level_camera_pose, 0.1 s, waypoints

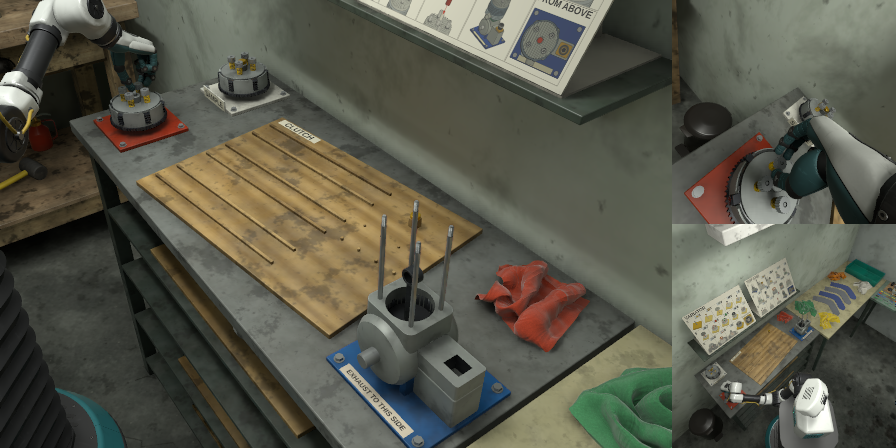R -430 663 1356, 0 100 1, 59 -1 81, 20, tips 15 30 124, 24 64 125, 7 64 125, -10 40 62, -22 39 58. Base. Camera 759, 0 61 79, 100 0 0
R392666589500600501559499581020t500500500i500500500m500500500r500500500l500500500 B500500500

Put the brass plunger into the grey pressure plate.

R392665589500600501559499581020m501501500r500500502l501499500
